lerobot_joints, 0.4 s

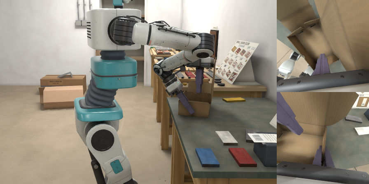R joints 82 10 -119 115 -134 98 -35, 408 -98 811, 52 -32 -79, -52 -85 0, 9. L joints 89 10 -97 77 -81 75 -76, 470 -39 894, -8 -18 -98, 63 -77 9, 0. Torso joints 371. Base. Camera -199 -1328 1225, 26 94 -23, 96 -26 0
{"right_j1.pos": 81.5, "right_j2.pos": 10.1, "right_j3.pos": -118.6, "right_j4.pos": 114.5, "right_j5.pos": -133.7, "right_j6.pos": 97.7, "right_j7.pos": -34.7, "right_grip.pos": 7, "left_j1.pos": 88.9, "left_j2.pos": 9.6, "left_j3.pos": -97.3, "left_j4.pos": 76.8, "left_j5.pos": -80.6, "left_j6.pos": 75.0, "left_j7.pos": -75.7, "left_grip.pos": 0, "t1.pos": 370.8, "forward.pos": 0.0, "left.pos": 0.0, "turn_left.pos": 0.0}

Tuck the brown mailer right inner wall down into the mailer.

{"right_j1.pos": 81.4, "right_j2.pos": 10.0, "right_j3.pos": -118.8, "right_j4.pos": 114.4, "right_j5.pos": -133.9, "right_j6.pos": 97.6, "right_j7.pos": -34.7, "right_grip.pos": 7, "left_j1.pos": 84.8, "left_j2.pos": 2.0, "left_j3.pos": -95.5, "left_j4.pos": 71.8, "left_j5.pos": -79.8, "left_j6.pos": 72.6, "left_j7.pos": -83.5, "left_grip.pos": 0, "t1.pos": 370.7, "forward.pos": 0.0, "left.pos": 0.0, "turn_left.pos": 0.0}
